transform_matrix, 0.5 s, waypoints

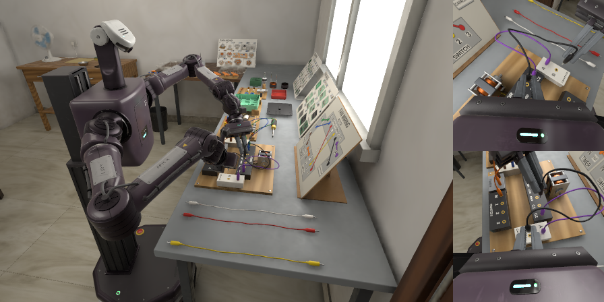R 447 -91 109, 23 67 -71, 94 -33 0, 10. L 516 10 110, 23 -67 -71, -95 -32 0, 10. Base. Camera 444 -923 657, 0 86 -50, 100 -1 -1
right matrix: 0.231 0.945 0.232 0.447 0.669 -0.327 0.667 -0.091 0.706 0.001 -0.708 0.109; gripper: 0.010
left matrix: 0.231 -0.946 0.228 0.516 -0.669 -0.325 -0.669 0.010 0.707 0.002 -0.707 0.110; gripper: 0.010
base: 0.000 0.000 0.000

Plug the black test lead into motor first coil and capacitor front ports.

right matrix: 0.231 0.945 0.231 0.447 0.669 -0.327 0.667 -0.091 0.706 0.001 -0.708 0.096; gripper: 0.000
left matrix: 0.231 -0.946 0.228 0.516 -0.668 -0.325 -0.670 0.010 0.707 0.003 -0.707 0.096; gripper: 0.000
